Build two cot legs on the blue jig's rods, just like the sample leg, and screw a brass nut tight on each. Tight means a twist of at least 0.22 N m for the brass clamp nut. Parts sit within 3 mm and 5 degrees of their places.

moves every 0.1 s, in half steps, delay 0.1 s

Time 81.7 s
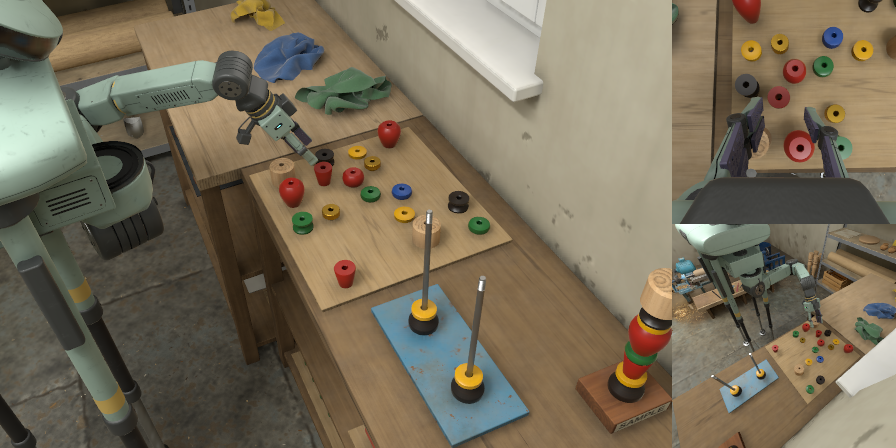C543 R470709538546587519538500408053e354676528

R511520507
hold
hold
hold
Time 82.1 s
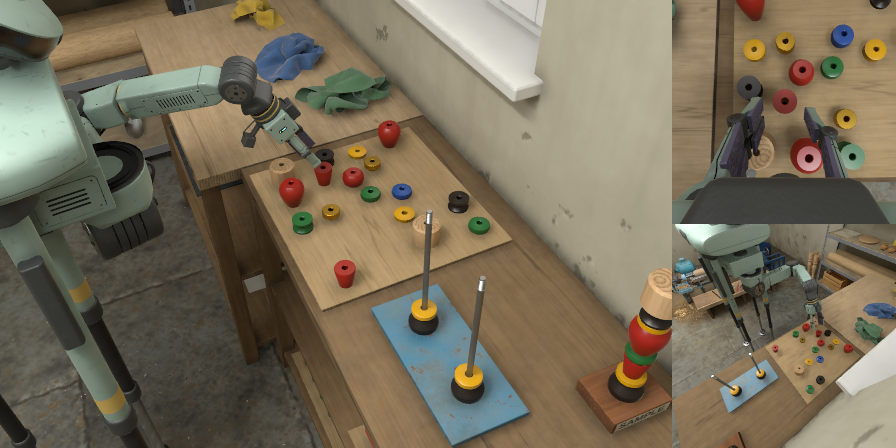C543 R471712540546587519538500408053e355678529

hold
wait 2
R507512502
R515528505
R524544509e522528509
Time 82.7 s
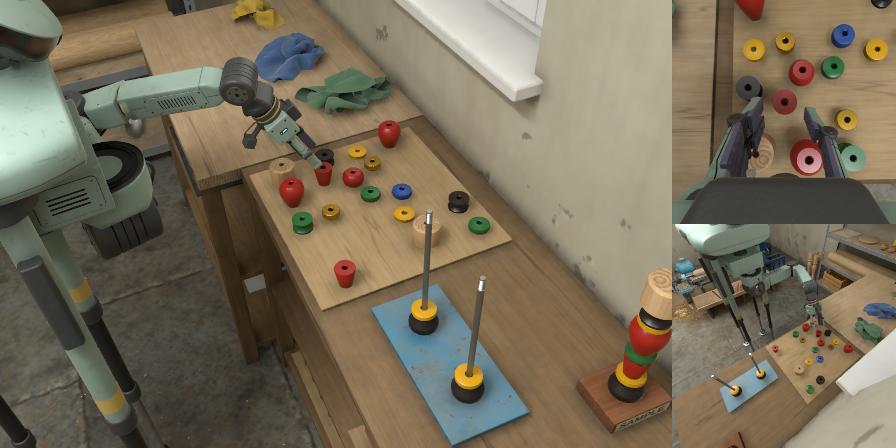C543 R472714540546587520538500408053e355678529

R529548509
R524540507
R514526504500500500477
R505512502
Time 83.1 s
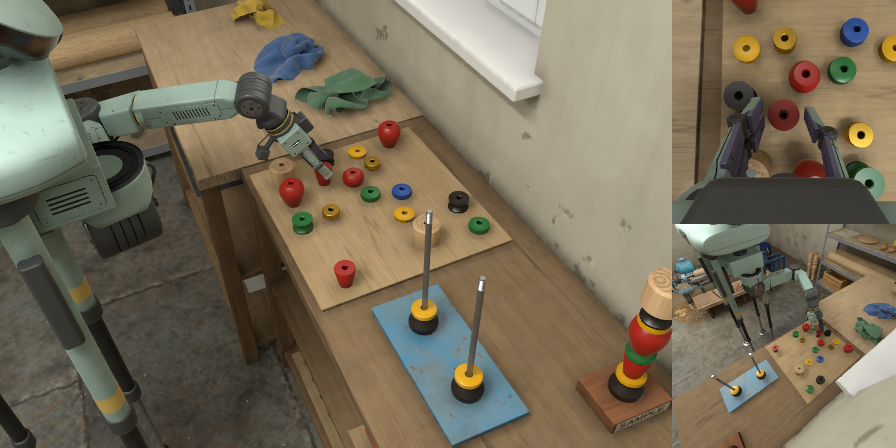C543 R478723542546587519538500408052e360684531

R501504502
hold
R500500500
hold
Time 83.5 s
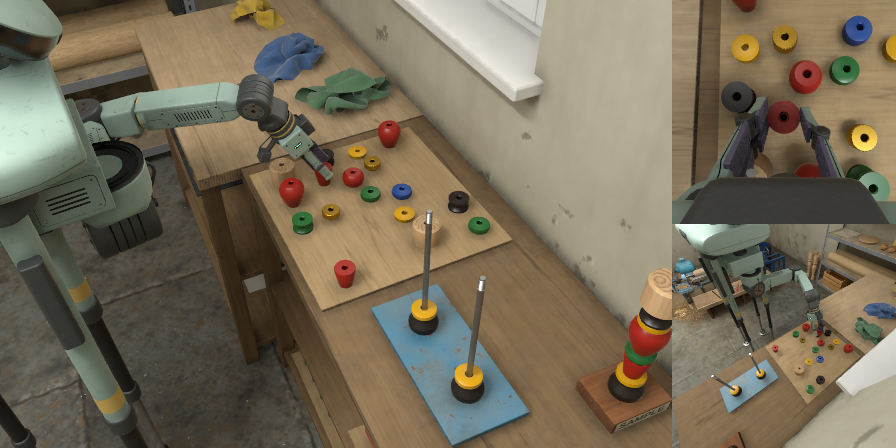C543 R478724542546587519538500408040e360684531

hold
hold
R500484500
R501464497
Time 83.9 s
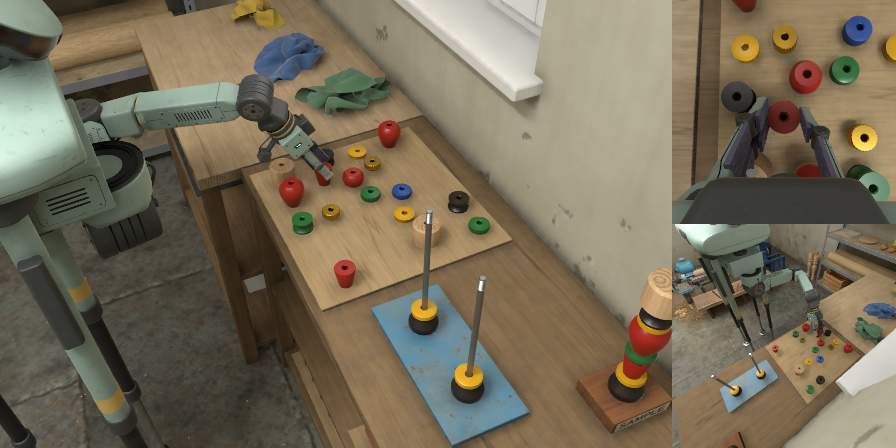C543 R478724542546587519538500408039e360684531

R506436481
R512422462
R521428433
R527444412
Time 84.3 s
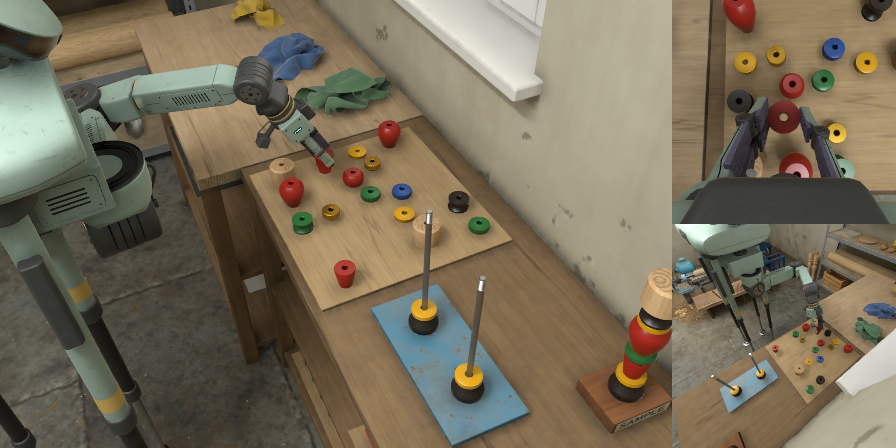C543 R480710536546587520539500408039e362677533

R530456405
R531458400e568460519
R531458400
R531456400
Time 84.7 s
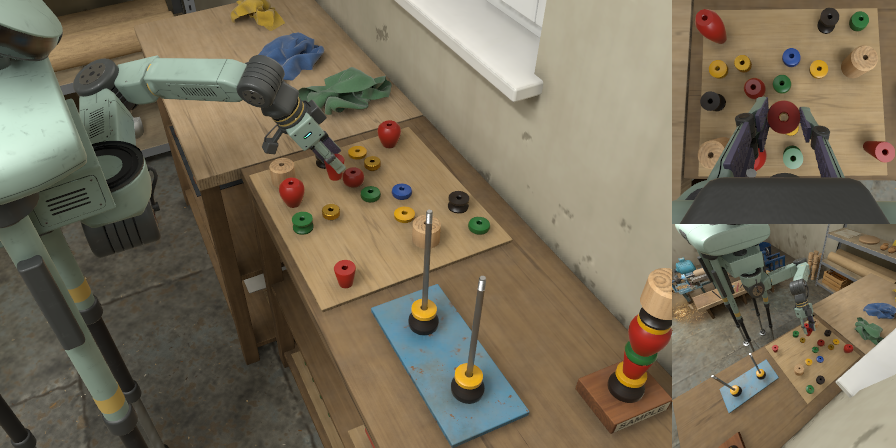C543 R486700516546587520538501408039e375666537

R531456400
R531456400
R530458403
R530458403
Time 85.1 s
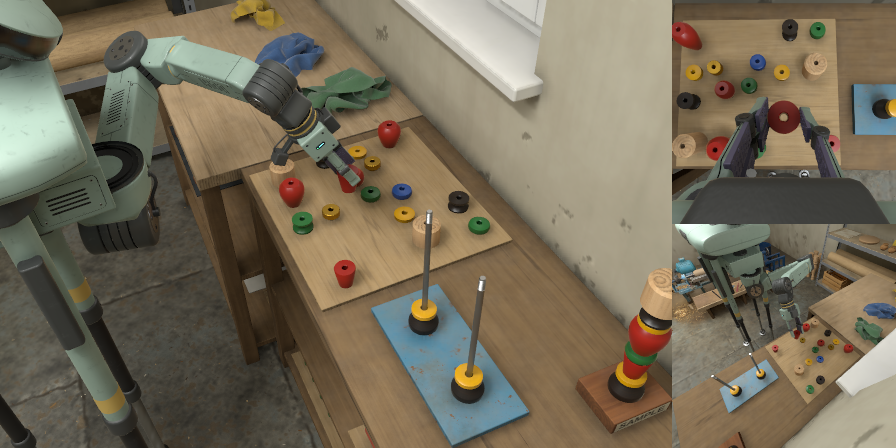C543 R493690494546587520538501408039e393653538

R533456400
R531458402e606460469
R530456403e613476465
R530458403e605470455
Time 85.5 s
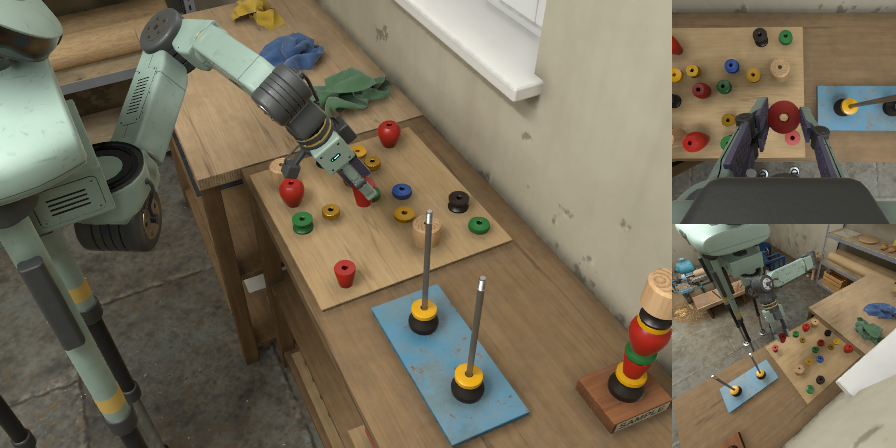C543 R501680470546587520538501408039e422640531

R529456401e609476447
R530456403e602476439
R531456400e591466428
R531458402e588478425
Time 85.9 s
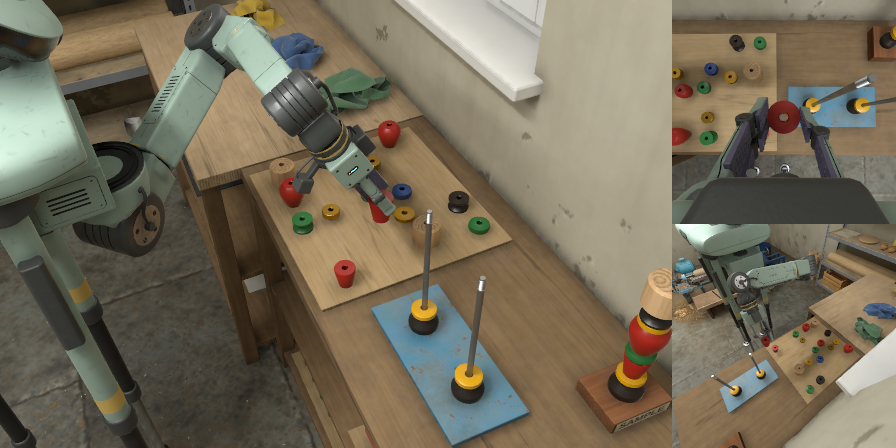C543 R508670449546587520539501408039e444633518

R531458402e582482420
R534458403e565470414
R539456406499500498500e564480412
R545456406e567496407
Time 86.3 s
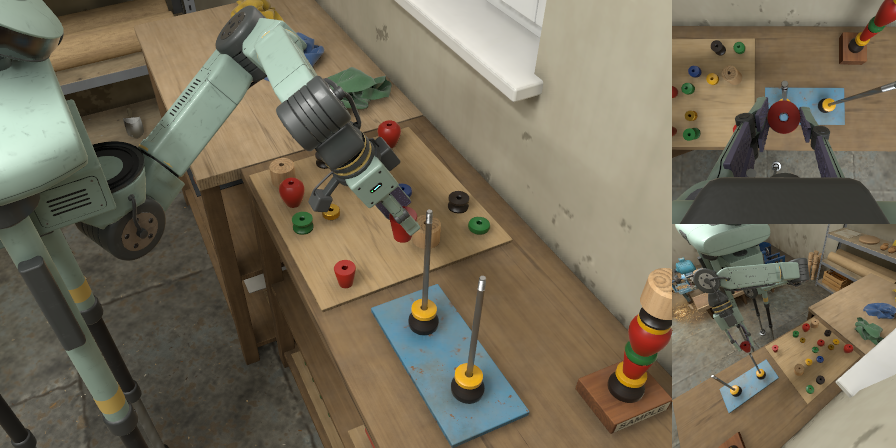C543 R515662431546587520539501408039e457629505

R554460413e552492408
R562460417e539484406
R567458424
R570462433
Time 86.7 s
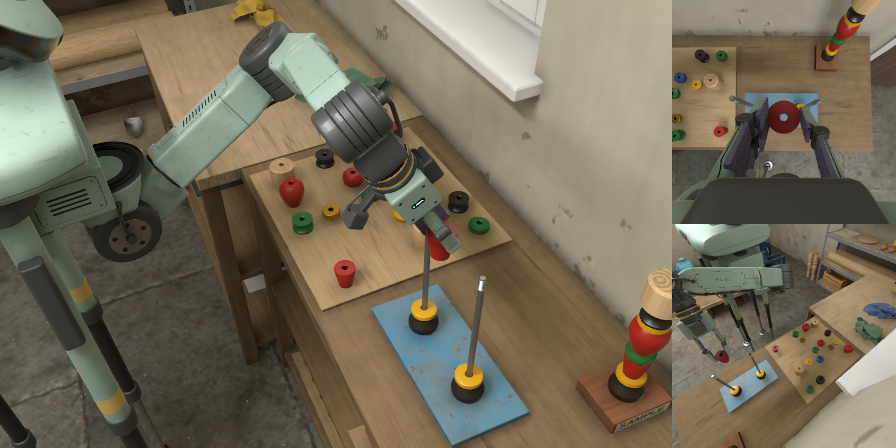C543 R529652410545587520539501408039e471626479

R556472453
R537482472
R519490489
R508498497
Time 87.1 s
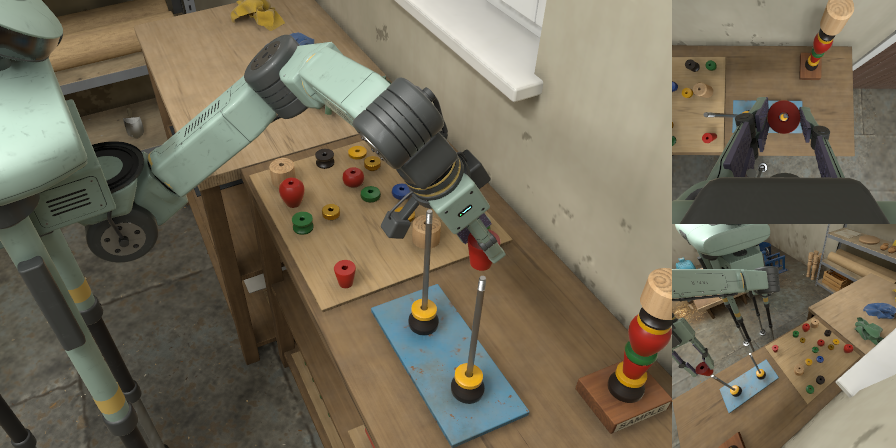C543 R538647403546587519539500408039e473624468

hold
hold
hold
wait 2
R500512500
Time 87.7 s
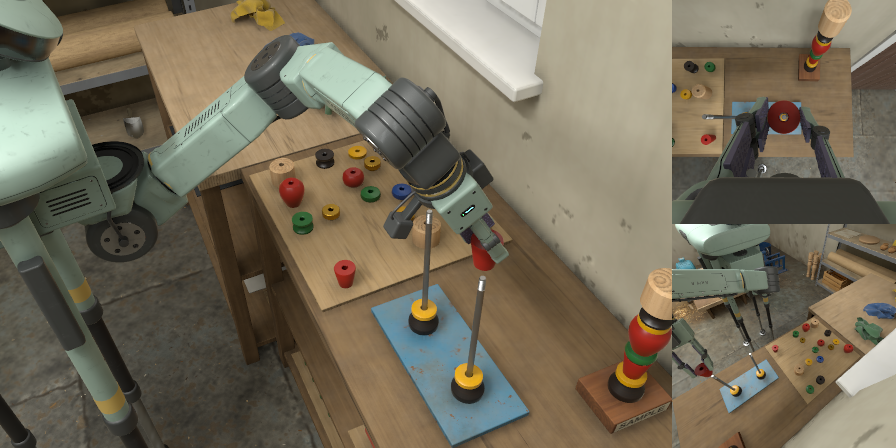C543 R538647403546587519538500408039e473625468

R502526499
R502534499
R500532500
R498524501
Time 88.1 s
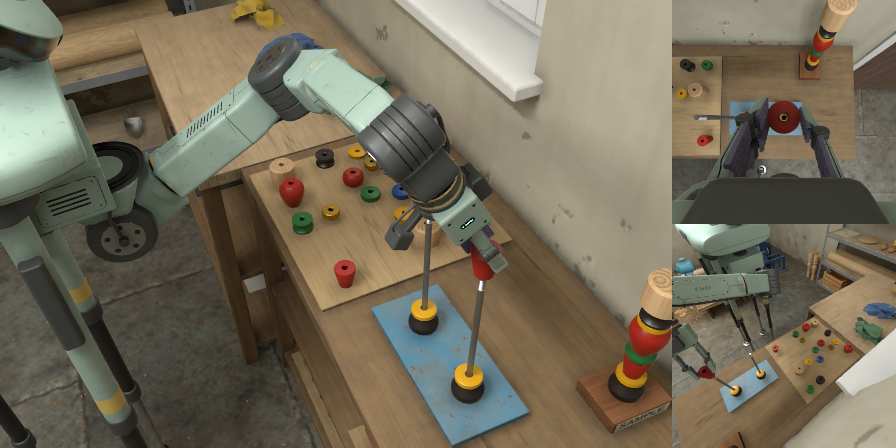C543 R538654403546586519538500408039e474627470

R500514500
hold
hold
hold
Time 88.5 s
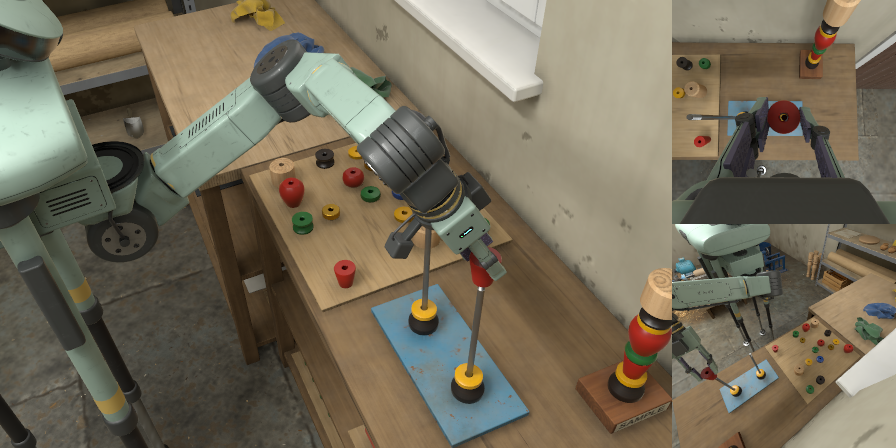C543 R539656403546587519538500408039e475628471

R500514500
R500534500
R500560500
R500582500
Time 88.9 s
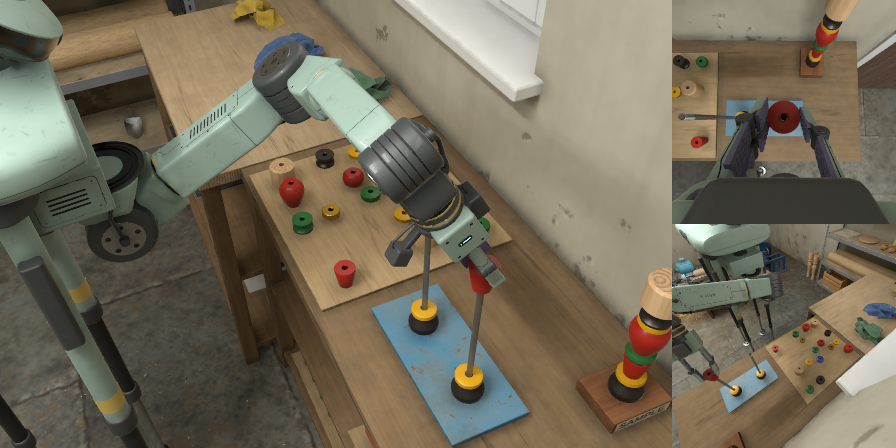C543 R538663403546587519538500408039e476630472

R500592500e519542517
R500600500e519546517
R500600500e518546515
R500602500
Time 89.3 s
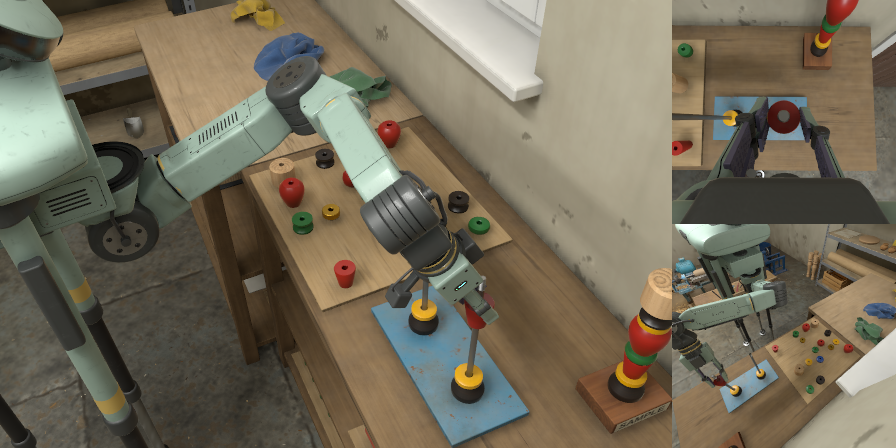C543 R539681403546586520539500408039e479637475

R498600501
R498596501
R500584500
R500566500
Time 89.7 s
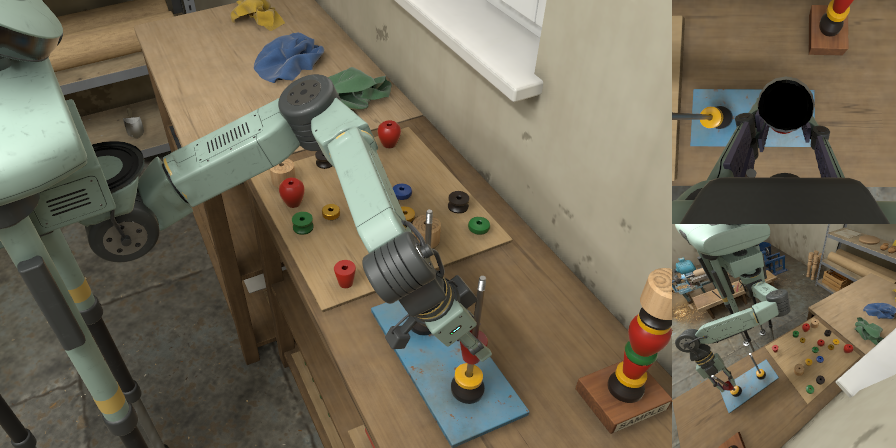C543 R539704403546586519538500408039e483648477

R500544500
R498528501
R500512500
hold
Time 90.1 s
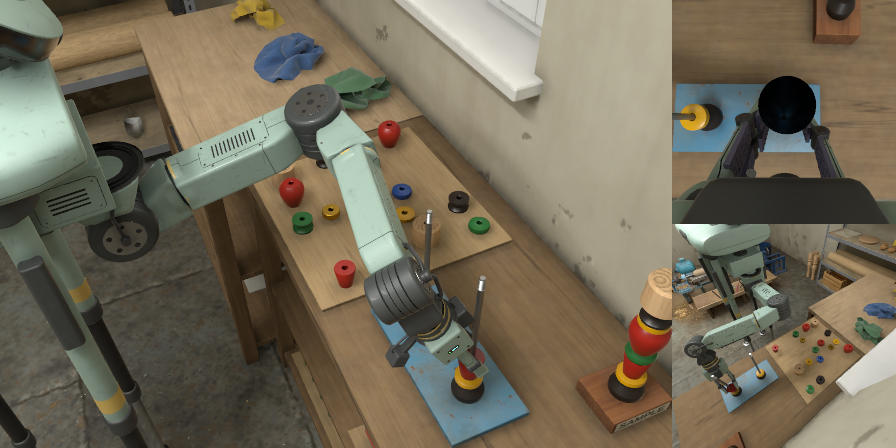C543 R538711403546587519538500408039e484651477

hold
hold
R500500500500500500513
hold
hold
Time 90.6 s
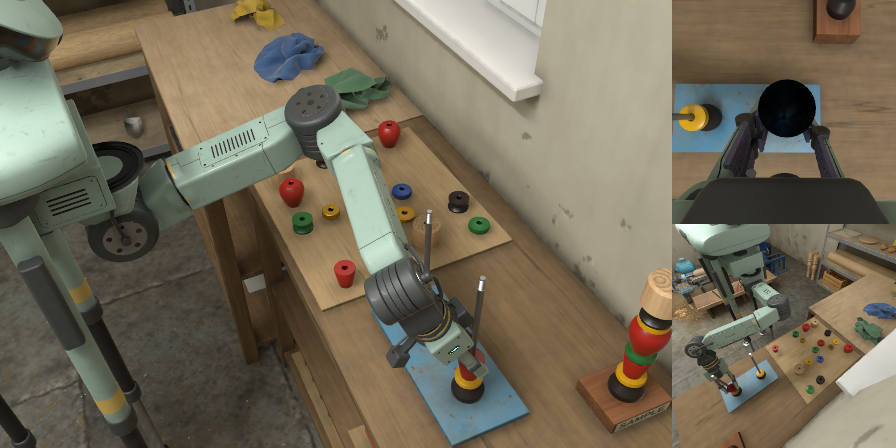C543 R539711403546587519538500408041e484651477

hold
hold
hold
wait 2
R488490496
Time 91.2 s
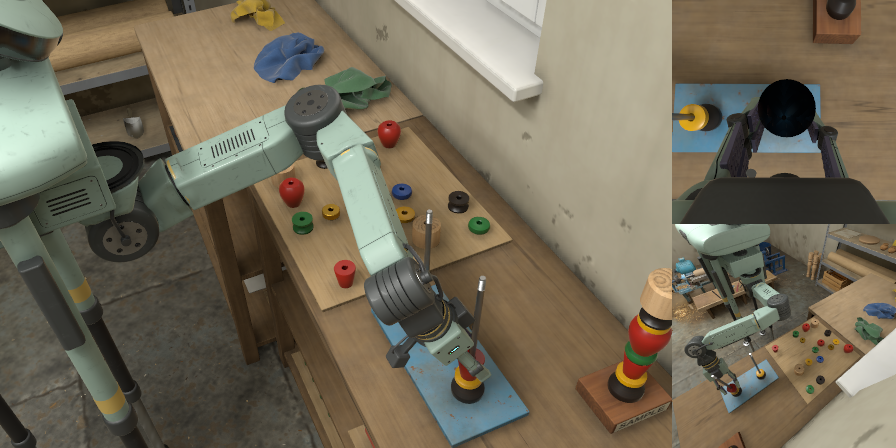C543 R539711403546587519538500408052e484651477

R476478491
R459462487
R445452488500498500500
R443464512500492500500e489480512
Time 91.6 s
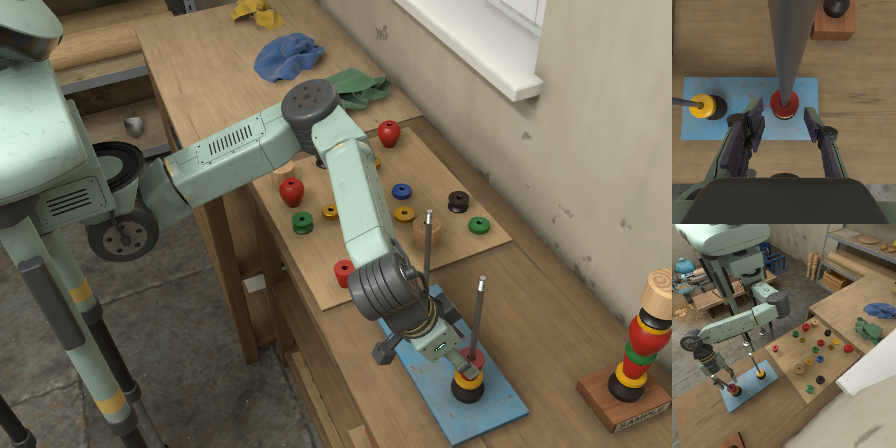C543 R532705401546586519538500408052e483648477

R442484541500488500500e486490532
R443500567501482502500
R439504581501478502500
R437506586501478502500
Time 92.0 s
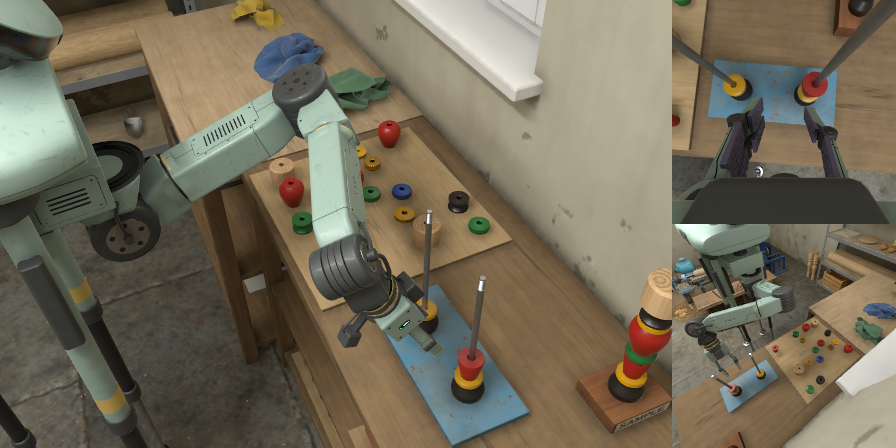C543 R518702412544586524549499413052e478644487

R436508588501478502500
R436508588501476502500
R435508586501476502500e459502563
R436508588501476502500e455504565
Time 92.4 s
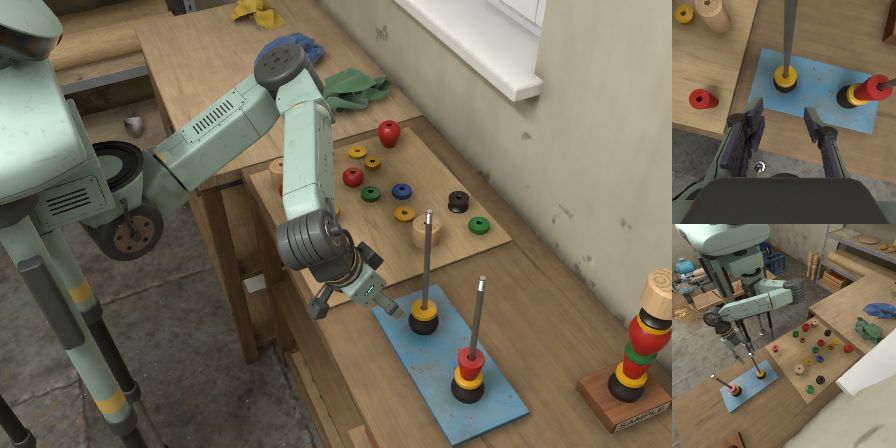C543 R503703431539586531563499422052e468643501

R437508586501478502500e450502562
R437508586501478502500e443502562
R437510588501476502500e438506564
R449518579501480502500e442514558
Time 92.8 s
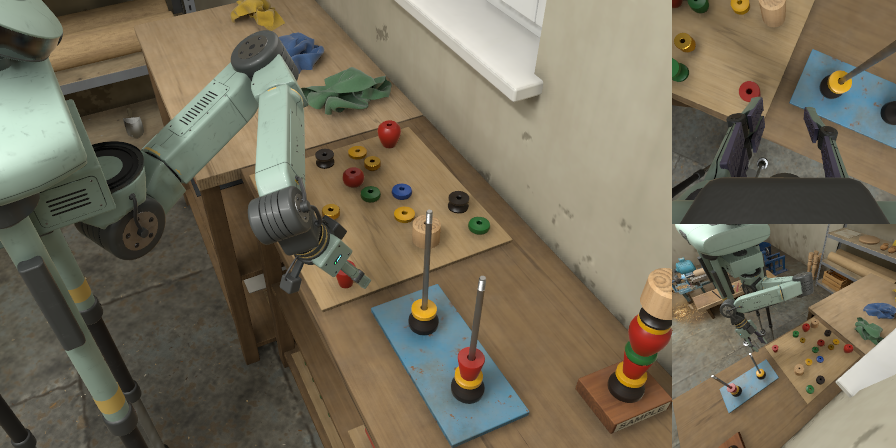C543 R491705446535587536573499431052e460644512

R464528568503484501500
R487532547
R501530527501496502500
R504518511
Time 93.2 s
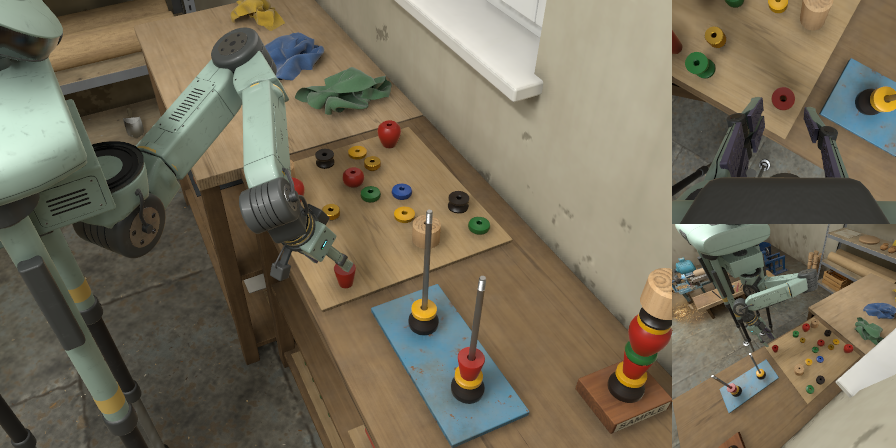C543 R485711459531587540579500439052e448648523

hold
R500500500
hold
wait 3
R506514504
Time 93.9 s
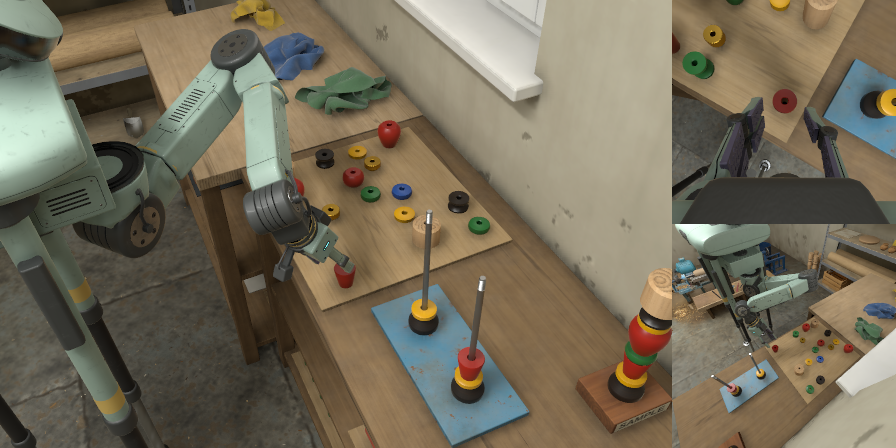C543 R485712459530587540579500439052e448648523

R513528512
R515542520
R519550523
R515542518
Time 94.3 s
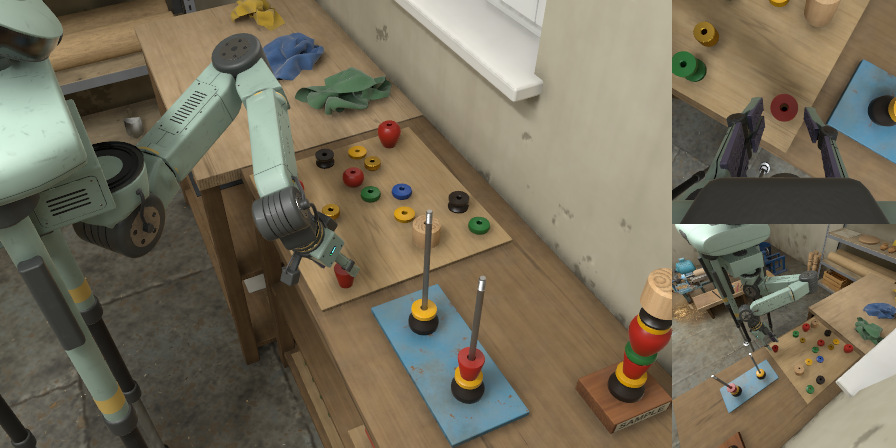C543 R488719462530587540579500439052e447650524

R508526512499500498478
R504512505
R501504502500500500500
hold
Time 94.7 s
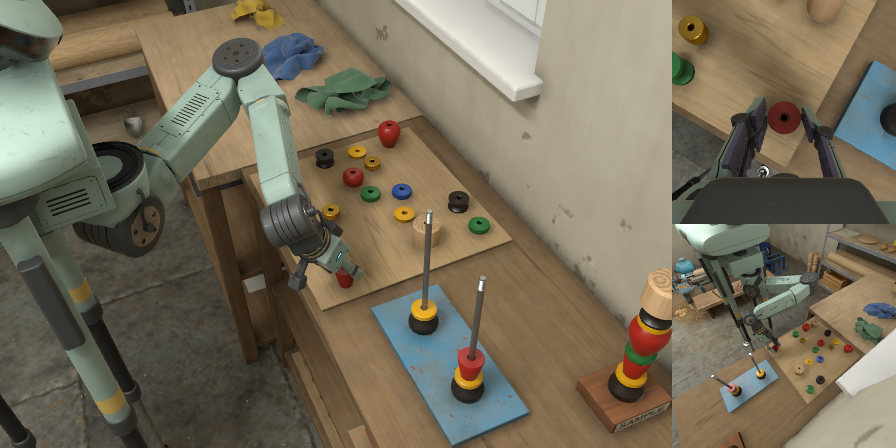C543 R490724465531587540579500439042e446654526

R500500500
hold
hold
hold
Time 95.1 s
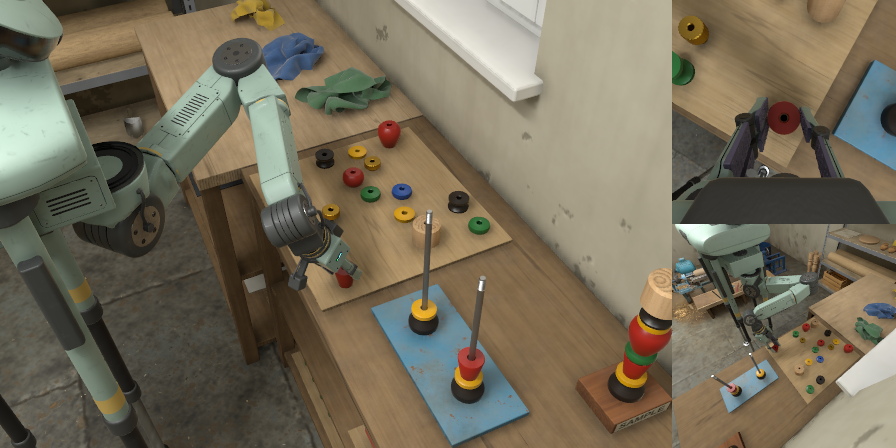C543 R490724465530587540579500439040e446654526

R500484500
R502462499
R507434495500502500500
R513410489500506500500e488466496
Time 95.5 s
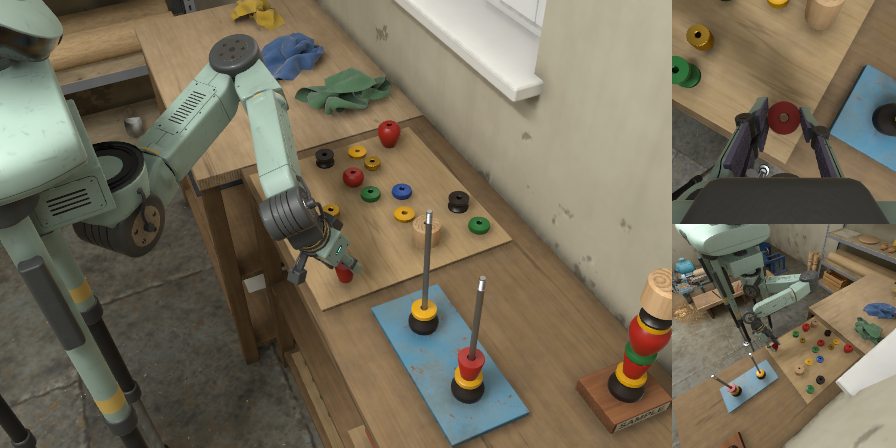C543 R490716464531587539579500438039e445650526

R525402481500512500500e497466486
R535402473500516500500e506464481
R539404467500518500500e512464475
R543404466502518499500e516466473
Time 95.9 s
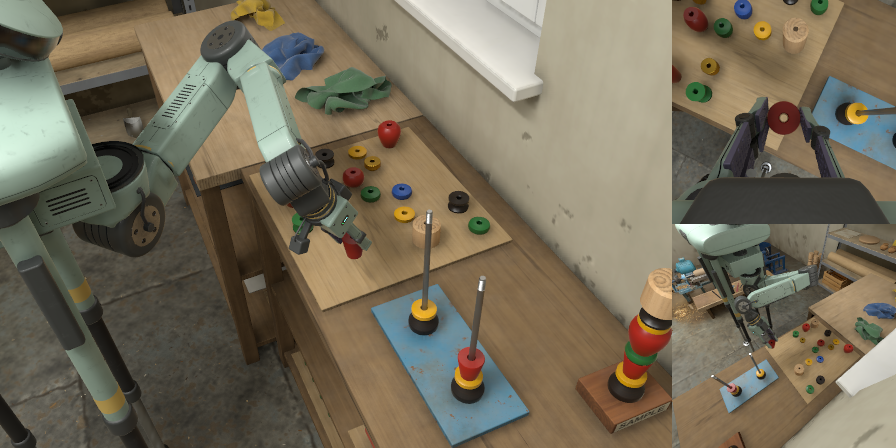C543 R496698460534587536573500432039e444644524

R542402464502520499500
R542402464500520500500
R545406465499520498500
R546406463499520498500
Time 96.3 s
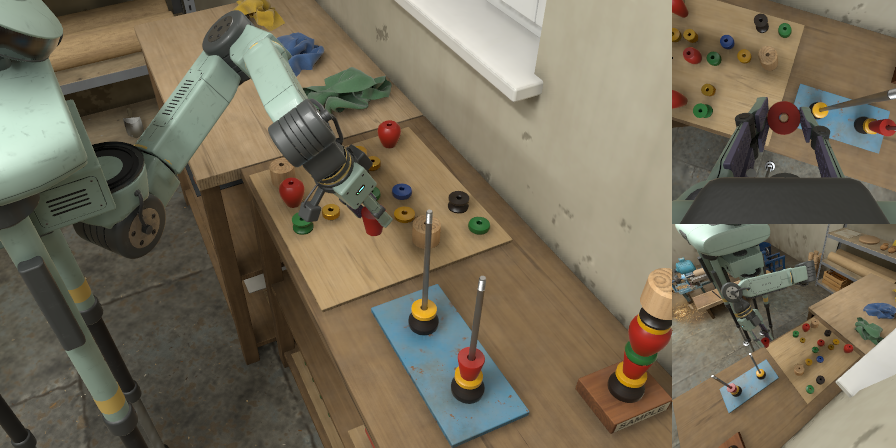C543 R505677453538587531563500422039e448637518

R549408459501522497500
R552410456502522499500
R554418456499524498500
R553430458499524498500
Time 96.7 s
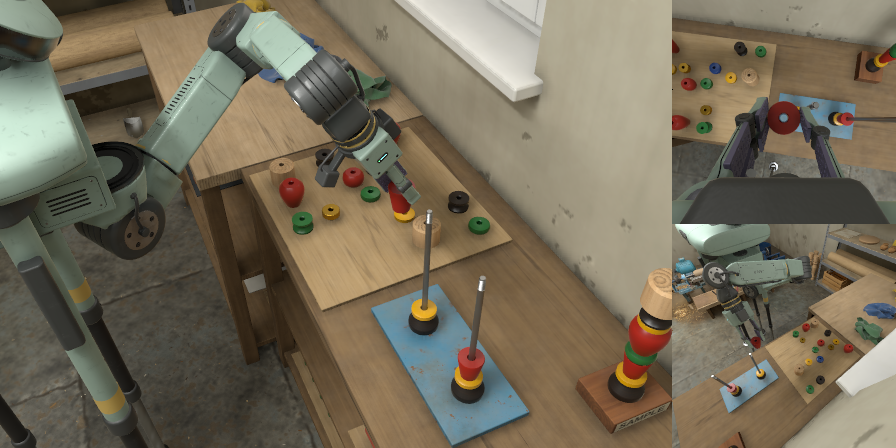C543 R517655443543587523547500412039e454628507

R542450468501518497500
R526470478501510497500e517496477
R513488489499506498500
hold
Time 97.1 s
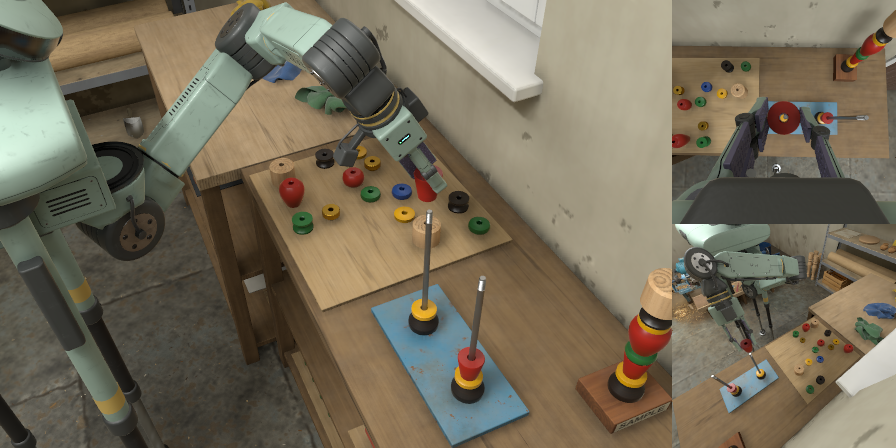C543 R524647438546587520539500408039e457626502

hold
hold
hold
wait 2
R502512499
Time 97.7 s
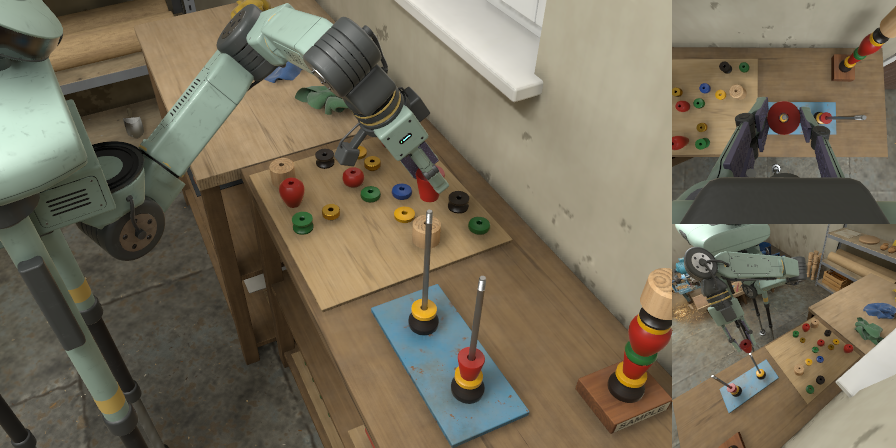C543 R524647438546587519538500408039e458627502

R502526499
R502534499
R499534498
R499526498
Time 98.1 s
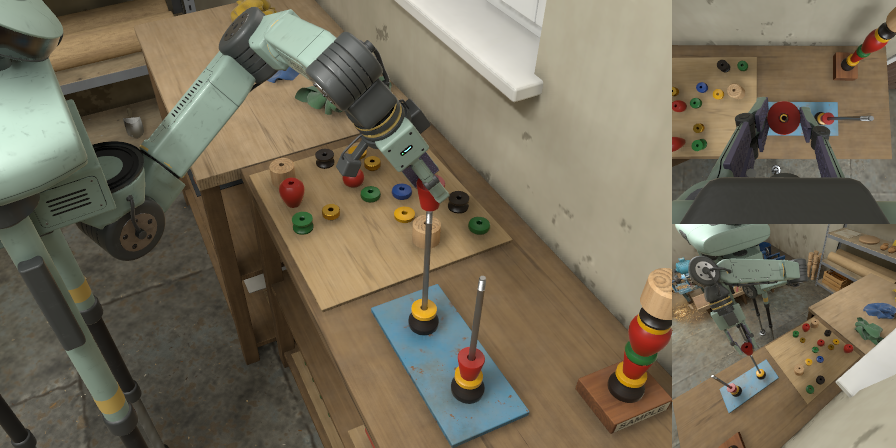C543 R524653438546586519538500408039e458629503

R500516500
hold
R500502500
hold
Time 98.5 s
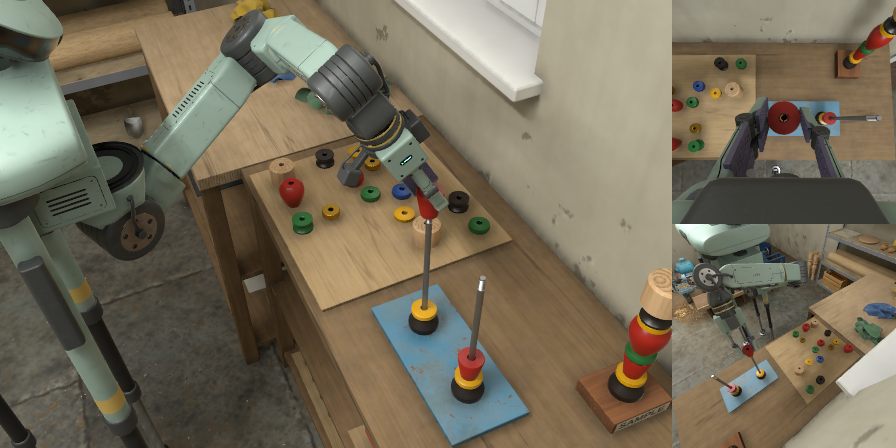C543 R524656438546587519538500408039e459630504

hold
R500514500
R500532500
R500558500
R500580500
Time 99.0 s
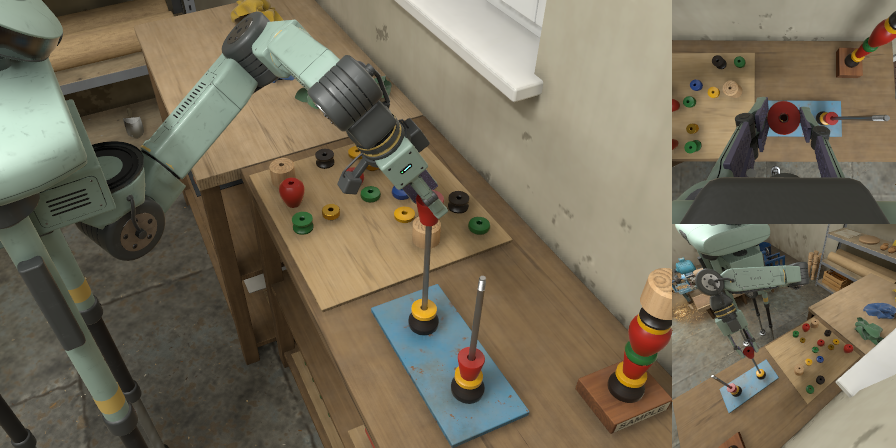C543 R524663437546587519538500408039e459633505

R500596500
R500600500e512544517
R500598500e513546514
R500600500e513546512
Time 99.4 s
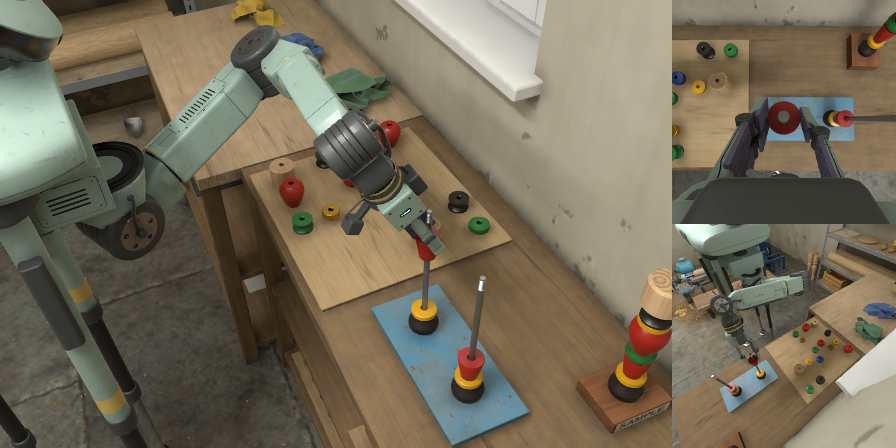C543 R524684437546586519538500408039e462642509

R498598501e512542509
R498596501e511542507
R500584500e510538505
R500568500e510532503
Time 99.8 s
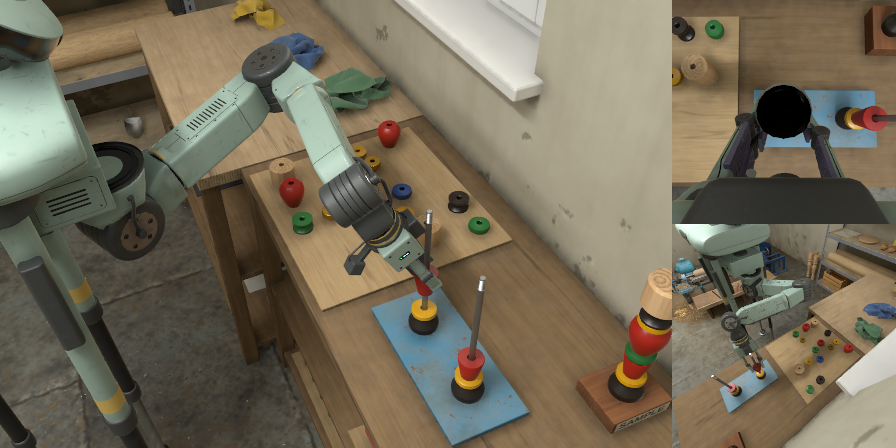C543 R524703438546586519538500408039e463649510

R497544499
R498526501
R500512500
hold
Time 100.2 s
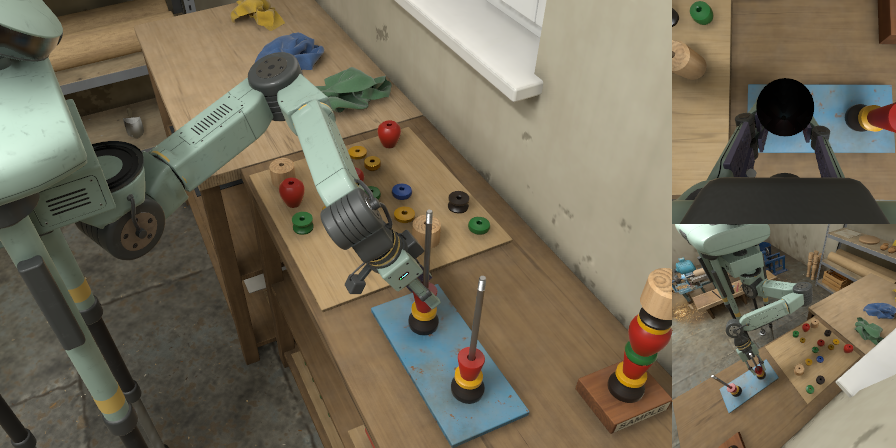C543 R524711438546586519538500408039e465654511

hold
hold
R500500500500500500513
hold
hold
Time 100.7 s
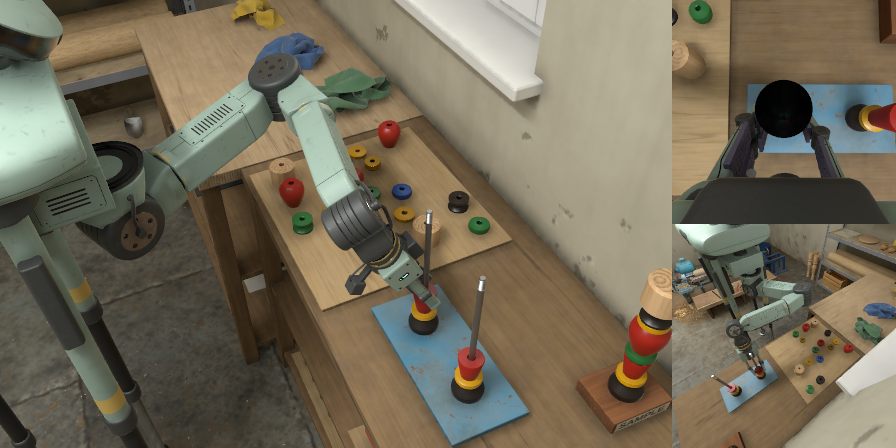C543 R524711437546587519538500408041e465654511

hold
hold
hold
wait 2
R488488496
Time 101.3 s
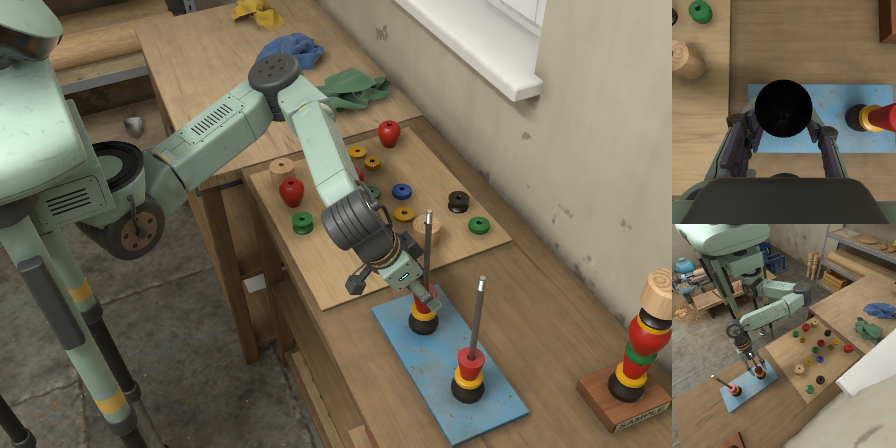C543 R524711437546587519538500408053e465654511

R473474490
R457460487
R448456491500500500504
R457472515
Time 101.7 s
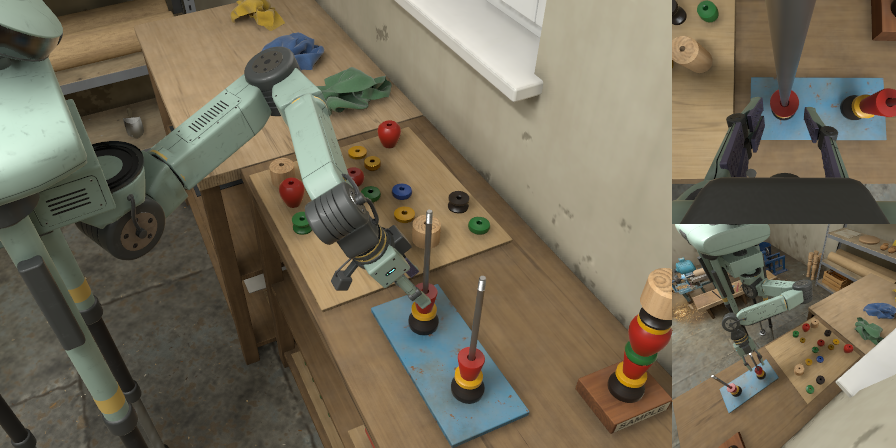C543 R518705435547586519538500408053e464651510

R473496550502500499500
R489512582e438520564
R503520601e426534573
R521520603
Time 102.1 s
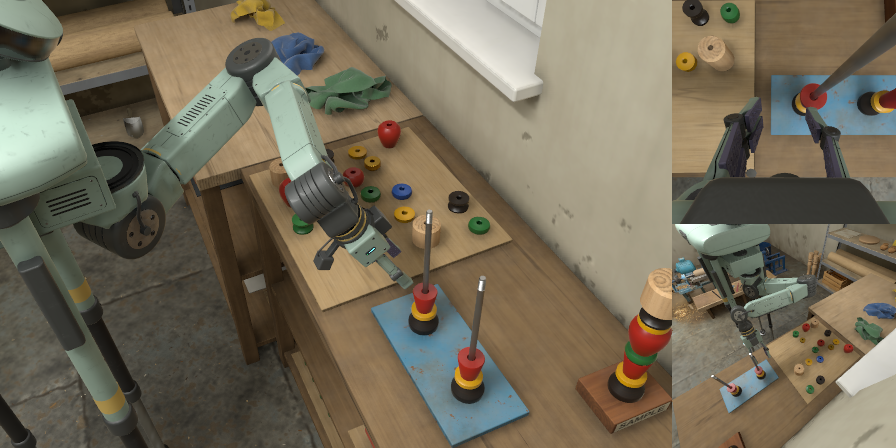C543 R512704448547586519538500407057e455650519

R538520601
R554516593501498497500
R565514589
R576512584
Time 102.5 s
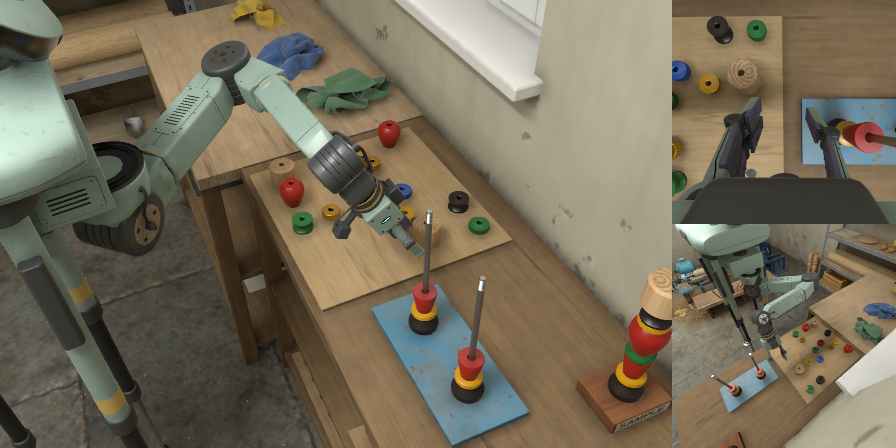C543 R523709471548586520539500408057e439658531

R580510576
R585508574e510522499
R585508568
R584518564
